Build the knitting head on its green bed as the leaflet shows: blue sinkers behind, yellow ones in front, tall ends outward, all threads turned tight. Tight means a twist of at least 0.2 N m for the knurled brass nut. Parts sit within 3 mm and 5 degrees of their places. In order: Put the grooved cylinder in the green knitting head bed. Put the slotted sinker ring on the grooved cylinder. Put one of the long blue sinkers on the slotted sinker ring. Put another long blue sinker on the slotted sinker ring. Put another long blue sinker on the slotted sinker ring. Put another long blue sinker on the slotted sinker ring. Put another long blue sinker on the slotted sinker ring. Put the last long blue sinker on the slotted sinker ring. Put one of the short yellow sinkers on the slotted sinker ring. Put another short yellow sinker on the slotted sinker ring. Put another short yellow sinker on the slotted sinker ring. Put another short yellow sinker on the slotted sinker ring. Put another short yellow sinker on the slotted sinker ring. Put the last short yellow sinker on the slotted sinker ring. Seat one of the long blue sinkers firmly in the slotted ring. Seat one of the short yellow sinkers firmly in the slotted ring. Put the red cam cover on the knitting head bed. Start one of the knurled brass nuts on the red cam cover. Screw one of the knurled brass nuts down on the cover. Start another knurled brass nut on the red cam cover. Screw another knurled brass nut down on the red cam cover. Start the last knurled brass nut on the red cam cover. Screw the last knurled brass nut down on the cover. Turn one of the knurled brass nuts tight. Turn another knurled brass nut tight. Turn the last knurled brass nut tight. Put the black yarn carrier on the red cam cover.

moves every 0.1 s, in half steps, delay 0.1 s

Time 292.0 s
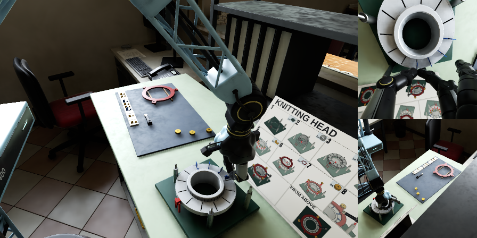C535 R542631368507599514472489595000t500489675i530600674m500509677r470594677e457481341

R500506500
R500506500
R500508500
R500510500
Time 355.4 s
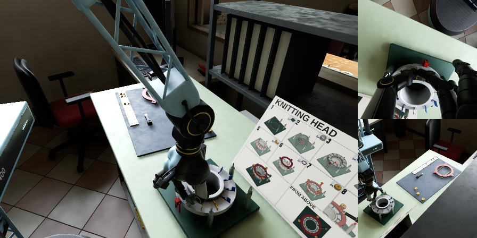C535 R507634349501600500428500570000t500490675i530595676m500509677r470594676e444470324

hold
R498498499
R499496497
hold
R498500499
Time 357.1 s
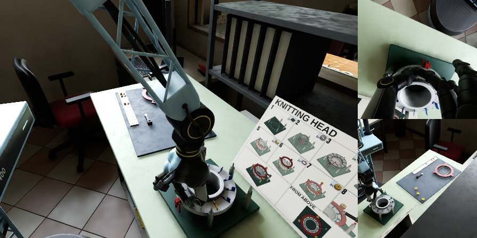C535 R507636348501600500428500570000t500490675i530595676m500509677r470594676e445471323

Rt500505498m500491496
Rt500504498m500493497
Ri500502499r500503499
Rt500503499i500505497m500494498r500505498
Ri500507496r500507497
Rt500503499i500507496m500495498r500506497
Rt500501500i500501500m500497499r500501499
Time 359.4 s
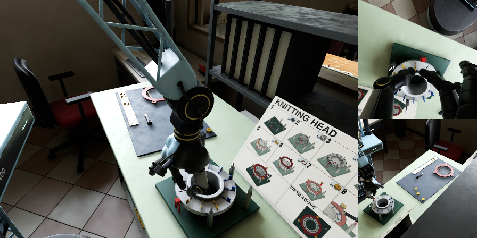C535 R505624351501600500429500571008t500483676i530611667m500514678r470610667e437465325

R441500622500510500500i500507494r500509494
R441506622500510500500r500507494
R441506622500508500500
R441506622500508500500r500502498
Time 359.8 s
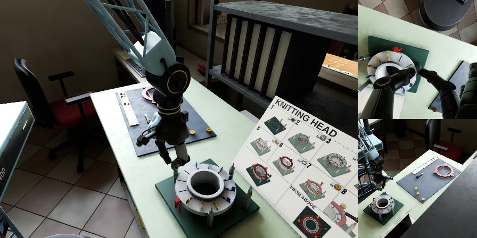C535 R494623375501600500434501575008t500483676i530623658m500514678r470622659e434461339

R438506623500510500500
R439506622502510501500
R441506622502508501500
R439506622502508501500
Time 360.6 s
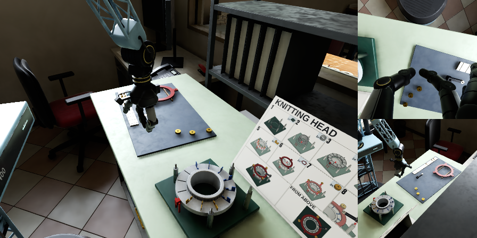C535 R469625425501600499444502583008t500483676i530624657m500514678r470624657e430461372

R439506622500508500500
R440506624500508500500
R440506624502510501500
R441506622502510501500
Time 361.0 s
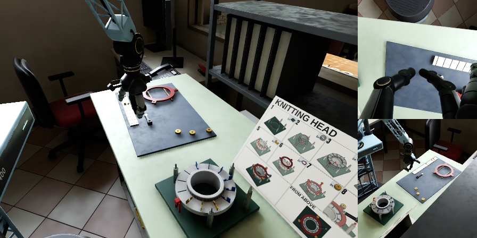C535 R457627450501600498450502587008t500483676i530624657m500514678r470624657e427465388

R439506622502508501500
R438506623501508498500
R439506622501508498500
R441508622503510499500
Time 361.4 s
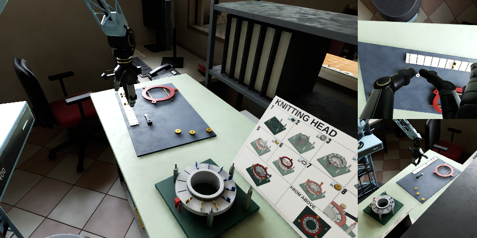C535 R445628475500600498456502590008t500483676i530624657m500514678r470624657e423471404

R442512621502510501500
R451528603502508501500
R461552577
R479562543501502498500
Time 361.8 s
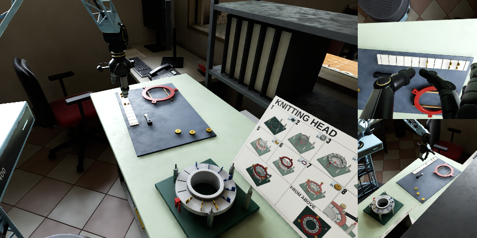C535 R433631500500600498462502593008t500483676i530624657m500514678r470624657e419480420

R492554519
R498534504503500499500
hold
R501502498
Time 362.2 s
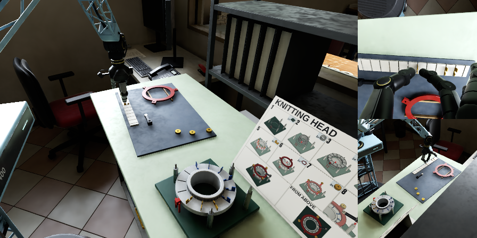C535 R430642506501600498463502593008t500483676i530624657m500514678r470624657e418488429

hold
hold
R500506500
R500518500
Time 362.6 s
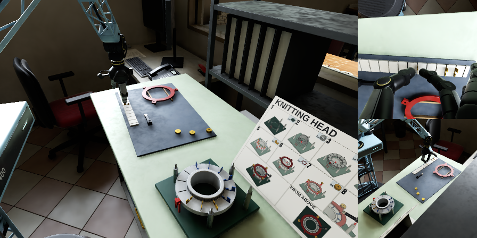C535 R430642506501600499463502593008t500483676i530624657m500514678r470624657e418488429

R500526500
R501528498
R501518498
hold
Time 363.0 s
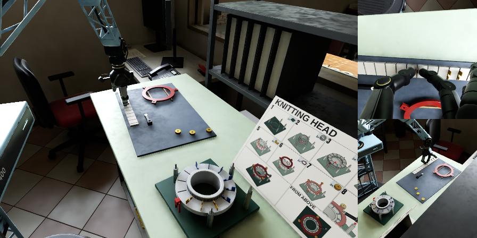C535 R430647505501600499463502593008t500483676i530624657m500514678r470624657e419490431

hold
hold
Rt500503500m500496500
Rt500504500m500495500
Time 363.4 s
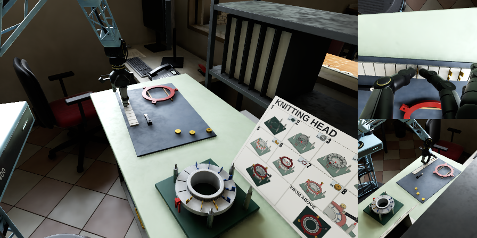C535 R430648505501600499463501593008t500483676i530624657m500514678r470624657e419491431

Rt500504500m500495500
Rt500504500m500495500
R500486500t500504500
R500466500t500502499m500496498
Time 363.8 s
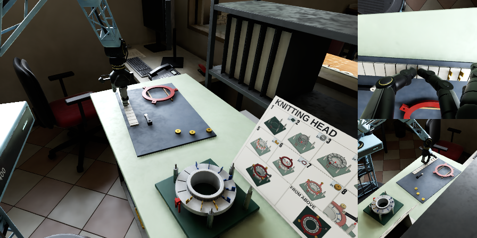C535 R430648505501600499463502593000t500487676i530624657m500509679r470624657e419491431

R502446496t500505497i500495504m500490495r500495504
R504436488t500509495i500493506m500484491r500493506
R518438462t500510495i500492506m500483492r500493506
R537448422499502502500t500510496i500492506r500492506
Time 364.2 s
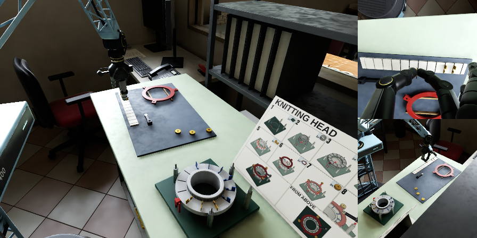C535 R431637504501600499463501593000t500488675i530620661m500508677r470620661e418485427

R555462391i500492506r500492506
R562476377499504502500i500492505r500492506
R561486374i500492505r500492505
R561488374i500492505r500492505
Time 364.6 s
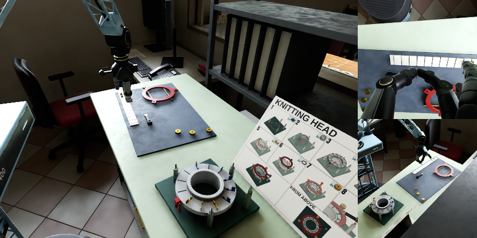C535 R441630483500600499465501594000t500488675i530610668m500507677r470611668e421474412

R562488372500502500500i500492505r500492505
R561488374500504500500i500492505r500492505
R561488374i500491504r500492504
R561486374
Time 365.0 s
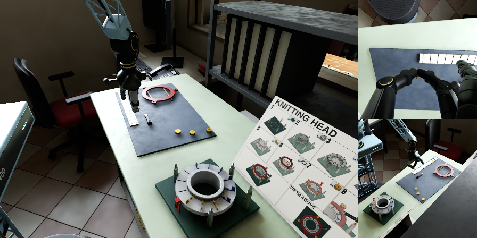C535 R454627457500600500466500594000t500488675i530601673m500508677r470602674e425466395

R561486374497504501500i500495502
R561488374r500497501
R563488375
R561488374500502500500
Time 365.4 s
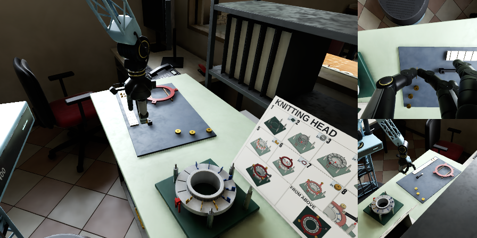C535 R468625428500600500468500595000t500488675i530595676m500507677r470595676e428461374

R561486374500504500500
R560488373
R561488374
R561488374498502499500
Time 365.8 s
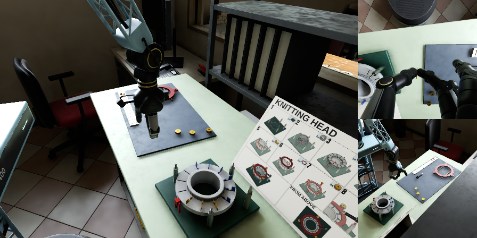C535 R479622405500600500469500595000t500488675i530595676m500507677r470595676e429459362

R561486374500504500500
R560486376500504500500
R563488375
R560494376498502499500
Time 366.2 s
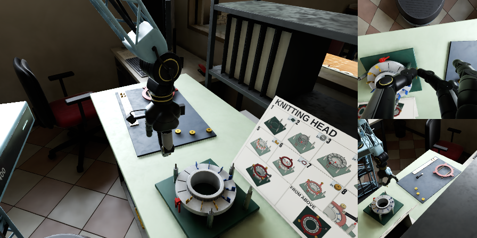C535 R491619379500600501471499596000t500488675i530595676m500507677r470595676e430458347

R552514392
R540544417498502499500
R526562453
R513558480498502499500
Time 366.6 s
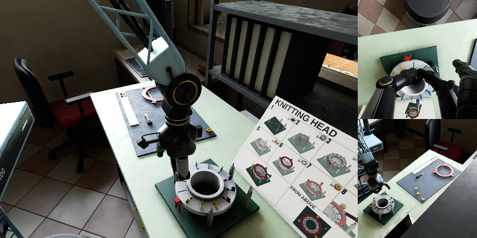C535 R501624359500600500472500596000t500488675i530595676m500507677r470595676e434461336

R502536496
hold
hold
hold
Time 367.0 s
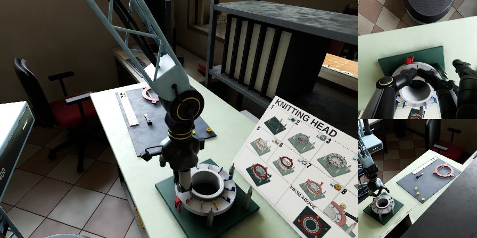C535 R502631358500600500473500596000t500488675i530595676m500507677r470595676e441466336

hold
R500504500
R497508501
R497512501
R497512501
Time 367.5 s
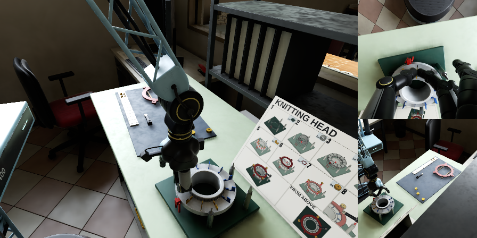C535 R502632358500600500473500596000t500488675i530595676m500507677r470595676e441466336

R499508502
R500506500
R500506500
R500506500
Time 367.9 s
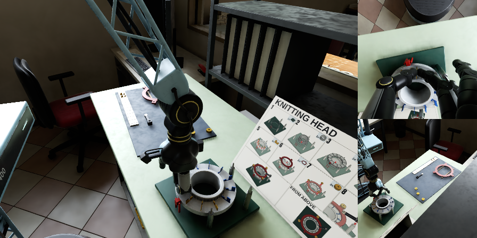C535 R501633358500600500473500596000t500488675i530595676m500507677r470595676e442467336

R500508500
R500510500
R500508500
hold
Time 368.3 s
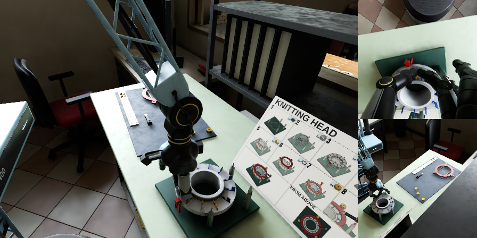C535 R501635358500600500473500596000t500488675i530595676m500507677r470595676e443468337

hold
hold
hold
hold
hold
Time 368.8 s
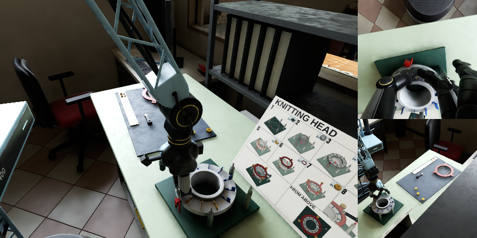C535 R501636358500600500473500596000t500488675i530595676m500508677r470595676e444468337

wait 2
Rt500508497m500488495
Rt500506497m500491496
Rt500505498m500493497
Rt500504498m500494497
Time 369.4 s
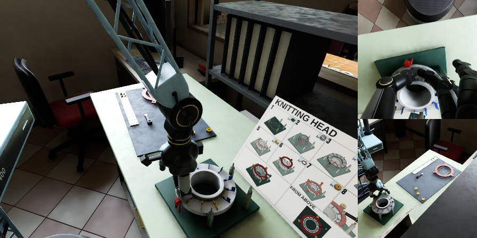C535 R501636358500600500473500596000t500488675i530595676m500508678r470595676e444468337

Rt500503499i500503499m500495498r500502499
Ri500505498r500505498
Rt500502499i500507497m500495498r500507497
Ri500507497r500507496
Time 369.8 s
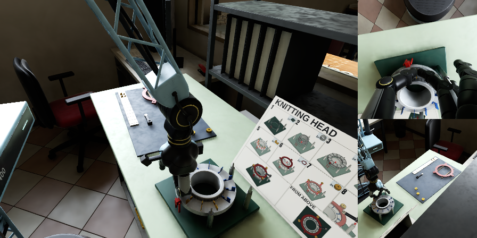C535 R501636358500600500473500596000t500488675i530598675m500509678r470598675e444468337

Rm500496498
Rt500501500i500499500m500498500r500499500
Rt500501500i500495502m500501500r500496502
Rt500499500
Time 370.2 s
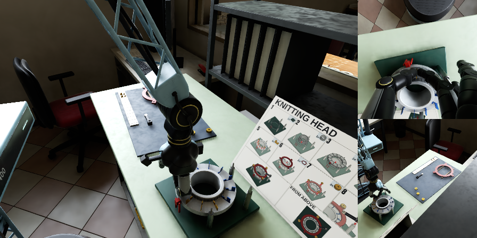C535 R501636358500600500473500596000t500487675i530602673m500509678r470602672e444468337

Rm500501500
Rt500498500m500501500r500499501
Rt500497500m500503500
Rt500496500m500504500
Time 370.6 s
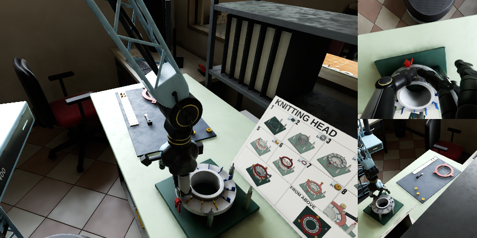C535 R501636358500600500473500596000t500486675i530599674m500510678r470599674e444468337

hold
Rt500497500m500502500
R500498500
R500482500t500498500
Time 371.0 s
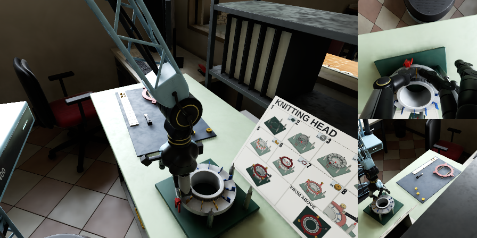C535 R501636358500600500473500596007t500483675i530599674m500513678r470599675e444468337

R500462500t500500501i500507496m500501500r500507496
R497444505t500501500i500516491r500516490
R491438516i500520488r500516490
R476452553t500501500i500517488r500515489
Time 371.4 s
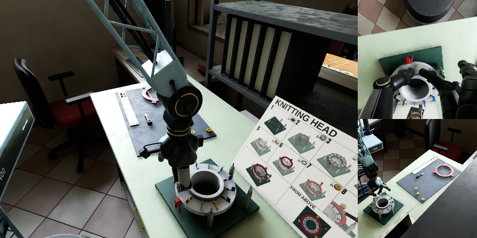C535 R501627359500600500473500596008t500483676i530609669m500514678r470608669e439465336

R457476593i500511491r500511492
R443498622500498500500r500509493
R439506629i500503497
R438508628500498500500i500503497r500503497
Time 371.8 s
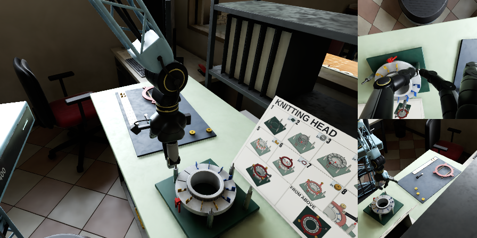C535 R492623378501600500472501596008t500483676i530619662m500514678r470622659e433460344

R438510628
R439510629502496501500i500503497
R440510629
R439510626500496500500r500501500
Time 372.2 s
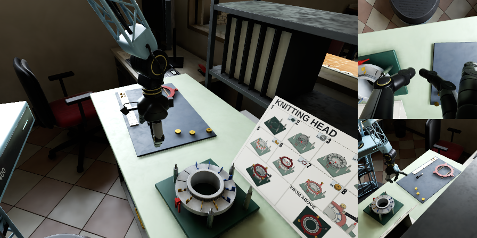C535 R480625404501600500471501596008t500483676i530616664m500514678r470624657e431459360

R439510629
R440510629i500506495
R440510627502498501500
R439510626502496501500
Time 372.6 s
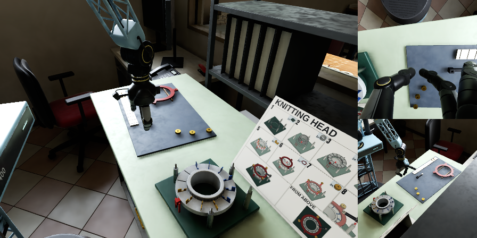C535 R467627430501600499470502595008t500483676i530616664m500514678r470625657e429462376

R439510629i500505496
R438510628i500505496
R438510628500498500500i500505496
R439510626500496500500i500504496
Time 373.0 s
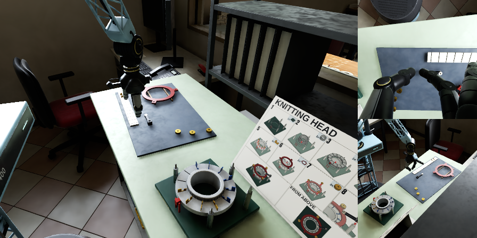C535 R455629457501600499468501595008t500483676i530621660m500514678r470625657e427466392

R440510627i500503497
R440510627
R439508629502498501500
R438508628502496501500
